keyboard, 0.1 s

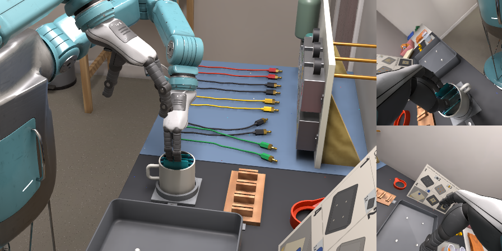R -85 424 823, 0 100 0, 87 0 -49, 96, tips 15 -12 123, 21 106 124, 4 106 125. L -28 671 1052, 1 100 9, 9 -9 99, 31, tips 15 -24 125, 21 -71 125, 4 -69 125. Base. Camera 788, 0 50 87, 100 0 0

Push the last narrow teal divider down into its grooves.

L> f5
